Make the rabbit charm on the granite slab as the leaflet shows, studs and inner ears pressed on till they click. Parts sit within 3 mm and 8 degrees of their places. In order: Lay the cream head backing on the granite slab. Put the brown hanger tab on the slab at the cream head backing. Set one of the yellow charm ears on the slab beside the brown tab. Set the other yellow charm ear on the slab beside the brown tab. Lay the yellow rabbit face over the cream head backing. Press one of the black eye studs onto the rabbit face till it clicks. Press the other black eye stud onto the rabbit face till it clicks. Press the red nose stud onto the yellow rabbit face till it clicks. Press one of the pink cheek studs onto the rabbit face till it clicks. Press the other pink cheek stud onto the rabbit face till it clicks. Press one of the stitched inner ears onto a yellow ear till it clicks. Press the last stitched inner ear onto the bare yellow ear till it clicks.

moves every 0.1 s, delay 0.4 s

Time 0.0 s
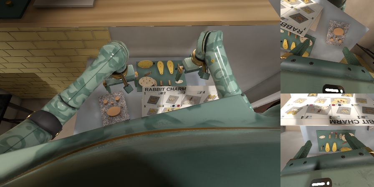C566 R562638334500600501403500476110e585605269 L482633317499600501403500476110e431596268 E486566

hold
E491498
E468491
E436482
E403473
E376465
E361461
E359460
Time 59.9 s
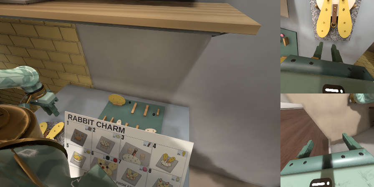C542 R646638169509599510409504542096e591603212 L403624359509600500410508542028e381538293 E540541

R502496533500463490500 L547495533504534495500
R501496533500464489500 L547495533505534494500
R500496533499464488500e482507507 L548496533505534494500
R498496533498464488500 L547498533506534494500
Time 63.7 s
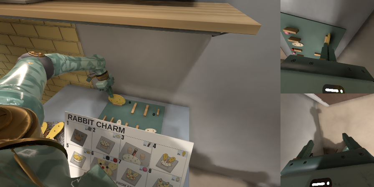C542 R644633216527591532487537408096e567610223 L460634395524597492527501596002e422552338 E540541

L496476486
L496489486
hold
L500499497
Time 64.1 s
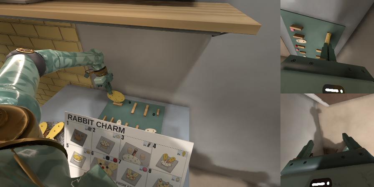C542 R644633216527591532487537408096e567610223 L459623392524597493527501596002e415547335 E540541

hold
hold
hold
B499502500
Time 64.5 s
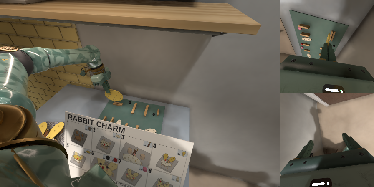C542 R644633216527591532487537408096e567610223 L458620389524597492527501596002e411546332 E540541

L500500500 B496506501
B493510501
B490514502
B488517503
B485521503
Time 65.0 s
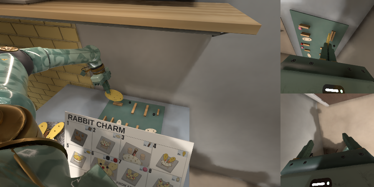C542 R644633216527591532486537408096e566610223 L458620389524597492527501596002e411546332 E540541

B483524503
B480528504
B478531504
B477533504
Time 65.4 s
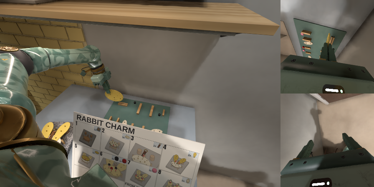C542 R644633216527591532487537408096e566610223 L458620389524597492527501596002e411546332 E540541

B476535505
B474536506
B473538505
B472539505
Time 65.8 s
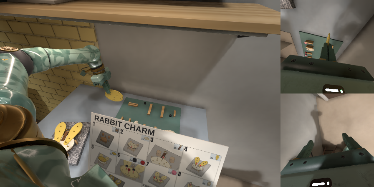C542 R644633216527591532487537408096e567610223 L458620389524597492527501596002e412546332 E540541

B472540505
B472539506
B473539506
B473538505
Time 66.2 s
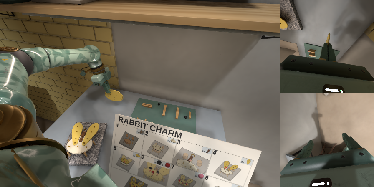C542 R644633216527591532487537408096e567610223 L458620389524597492527501596002e411546332 E540541

B474537505
B475535505
B477533505
B478531504
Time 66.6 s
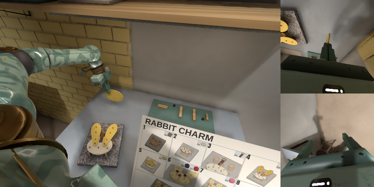C542 R644633216527591532487537408096e567610223 L458620389524597492527501596002e411546332 E540541

B480528504
B483525503
B485522503
B487518502
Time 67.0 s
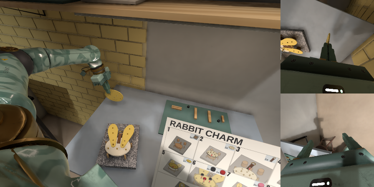C542 R644633216527591532487537408096e567610223 L458620389524597492527501596002e411546332 E540541

B490514502
R501500499 B493510502
B496506501
B498503500
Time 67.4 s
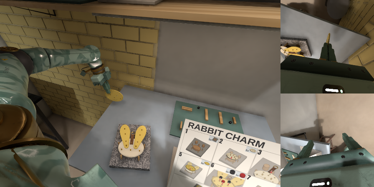C542 R645632215528591532487537408096e567610223 L458620389524597492527501596002e412546332 E540541

B498504500
B497510502
B495517503
B492523503
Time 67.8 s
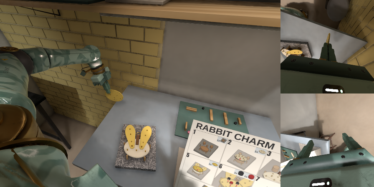C542 R645632215527591532487537408096e567610223 L458620389524597492527501596002e412546332 E540541

B490528503
B489533504
B488537505
B486540506
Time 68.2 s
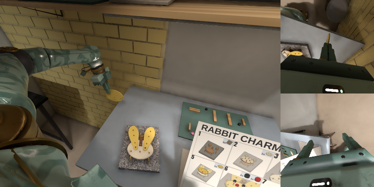C542 R644633215527591532487537408096e567610223 L458620389524597492527501596002e411546332 E540541

B485542506
B485543506
B485544506
B486543506
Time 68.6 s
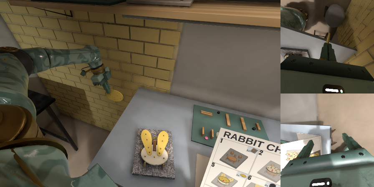C542 R644633215527591532487537408096e566610223 L458620389524597492527501596002e411546332 E540541

B487541506
B487538505
B488534505
B490529504
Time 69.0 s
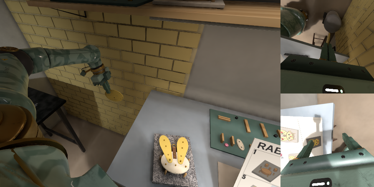C542 R645632215527591532487537408096e567610223 L458620389524597492527501596002e412546332 E540541

B492524503
B494518502
B496511502
B498505501
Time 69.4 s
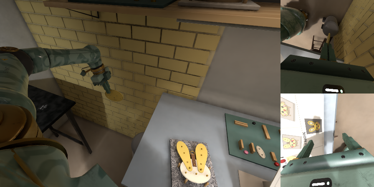C542 R645632215528591532487537408096e567610223 L459620389524597492527501596002e412546332 E540541

hold
hold
hold
hold
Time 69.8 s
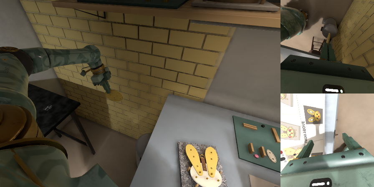C542 R645632215528591532487537408096e567610223 L459620389524597492527501596002e412546332 E540541

hold
Re498508485
Re496515468
Re496516460
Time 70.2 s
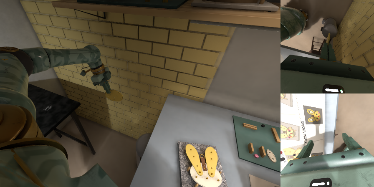C542 R645632216527591532487537408096e567610223 L458620389524597492527501596002e411546332 E540541

Re498513460
Re499510461
R498499501e499507465 L501499498
R492496505501499500500e497504478 L506497492498498499500
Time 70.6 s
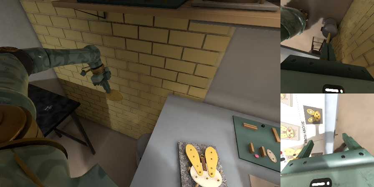C542 R645632216527591532486536408096e566614212 L458620389524597492527501596002e411546332 E540541

R483492512502497501500 L514495484495497499500
R471486522503495501500 L525492472491494498500
R461482529504493502500 L534489463488492497500
R456481533505492502500e485503488 L538487457486491496500
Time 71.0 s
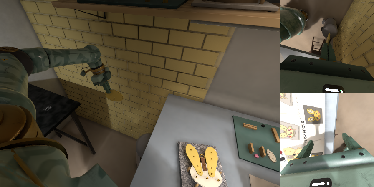C542 R643632217527591532487536408096e565618198 L459620387525597491526502597002e411546332 E540541

R454481536505492502500e486503489 L540488454484491495500
R453482538505492502500 L542490453484491495500
R452482538505491502500 L542491453484490496500
R452483538505491502500 L542492453484490496500
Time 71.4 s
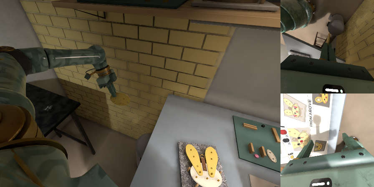C542 R628625228522589539495541409096e559619195 L473616373530593480516516597002e410545332 E540541

R453484538505492502500 L542493453485490495500
R453486539505492502500 L542494454485490495500e509500506
R453487540505492501500e485499512 L542495455484490495500
R453487540505492501500e491499507 L543496455485490496500
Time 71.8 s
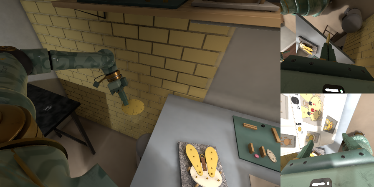C542 R608618244515587547505547412096e553620194 L490612353539585464504537593002e412546332 E540541

R453488540506492501500e497499504 L541498456485490496500
R453490540506492501500e497499506 L537499460487491496500
R453491541506492501500e498499510 L530499467489493496500
R453491541506492501500e502498512 L521500477492495497500
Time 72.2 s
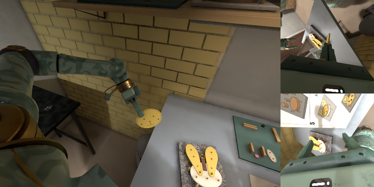C542 R588612261509584553514552416096e547620198 L508610334550573454494556582002e417547335 E540541

R454492542506492500500e506497514 L513500487495497498500
R454493542506492500500e504496517 L506500493
R454494542506492500500e503495520 L502500497499499500500
R454495542506492500500e507494521
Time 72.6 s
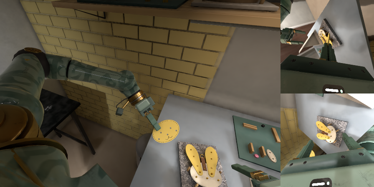C542 R568609279501580560522559422096e547619202 L521610320558563448489569571002e422549338 E540541

R455497541506493500500e508493523
R460498537505493500500e506493522
R467498531504494500500e505493520
R477498522504496500500e503494514
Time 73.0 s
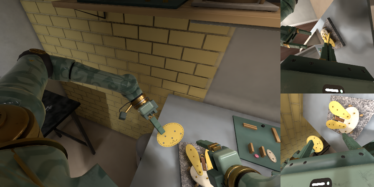C542 R548607297494575566531564429096e550617210 L523610318559561448488571569002e423550339 E540541

R486499514e503496509
R494499507e502498505
R498499503501499500500
hold
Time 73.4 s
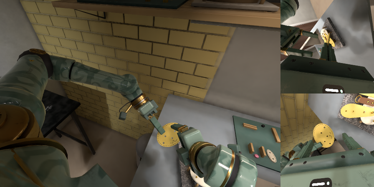C542 R534607310489572569536567436096e552614218 L523610318559561448488571570002e423550338 E540541

hold
hold
hold
hold
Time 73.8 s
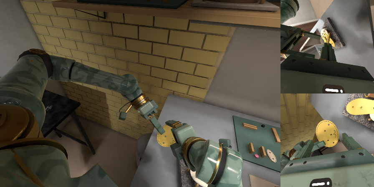C542 R532607312488571570537568437096e553614220 L523610318559561448488571570002e423550339 E540541

R499505503500498499497
R498510507499497497496
R497512510499497497500e504498504
R497510510e504498503
R499508508
R499506505
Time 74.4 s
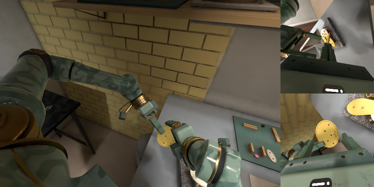C542 R532609313488571569540567438092e552614220 L523610318559561448488571570002e423550339 E540541

hold
R500501501
hold
R500499499500500500497
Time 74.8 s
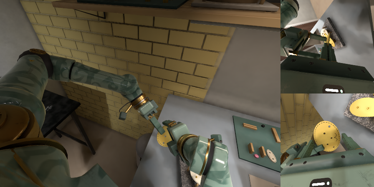C542 R531613317488572569542566438092e553613221 L523610318559561448488571570002e423550339 E540541

R500499499500500500496
hold
R500500500500500500497
hold
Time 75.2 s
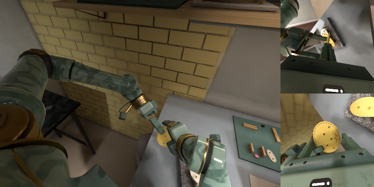C542 R531613317488572569542566438089e552613221 L523610318559561448488571570002e423550339 E540541

R500499499500500500497
R500499499
hold
hold
